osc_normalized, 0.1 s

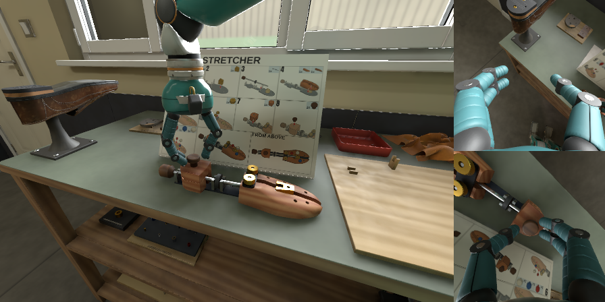R 526 19 78, -1 0 -100, -26 97 1, 32, tips 0 -25 146, 12 24 147, -12 24 147. L 507 349 259, 60 16 -79, 26 -97 0, 69, tips 0 44 145, 12 -43 147, -12 -43 147. Base. Head -7 28. Camera 197 -11 254, 88 -11 -46, -12 -99 0

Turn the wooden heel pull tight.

[0.000, 0.000, 0.000, 0.000, 0.000, 0.000, 0.68, 0.000, 0.006, 0.000, 0.000, 0.000, 0.000, 0.000, 0.000, 0.000, 0.000, 0.000, 0.000, 0.000, 0.000, 0.000, -0.11, 0.000, 0.000, 0.000, 0.000, 0.000, 0.000, 0.000, 0.000, 0.000, 0.000, 0.000, 0.000, 0.000, 0.000]
